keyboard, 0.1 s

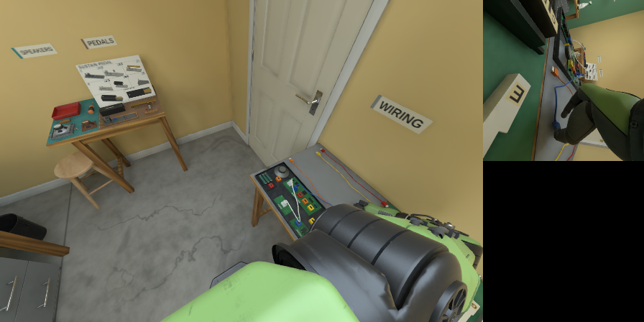R 549 711 296, 12 70 70, -98 -4 22, 14, tips 15 26 125, 15 67 126, 6 43 74, -10 40 66. Base. Head -29 52. Camera 738, 0 78 62, 100 0 0

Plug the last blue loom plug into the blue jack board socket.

> d1 f4 w1 e1 l1 x1
